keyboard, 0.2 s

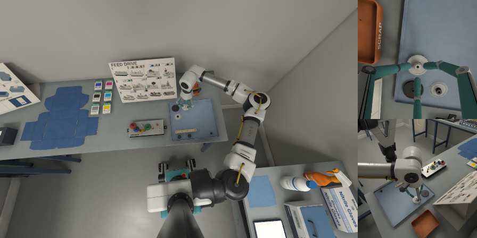R 46 944 472, 0 100 1, -25 0 -97, 30, tips 0 -21 200, 18 10 199, -19 11 199. Base. Camera 1790, 0 93 36, 100 0 0

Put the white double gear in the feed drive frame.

> d1 f11
